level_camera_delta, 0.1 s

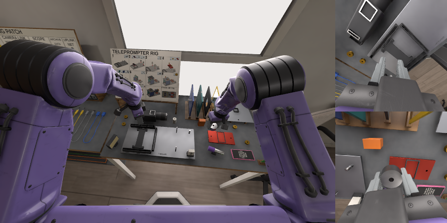R 273 633 391, 0 100 0, 99 0 16, 46. L -159 573 394, -1 100 -1, 43 0 -90, 29. Base. Head 0 52. Camera 1530, 0 78 62, 100 0 0

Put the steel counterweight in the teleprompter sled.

R431492498500500500490 L500500500 B500500500
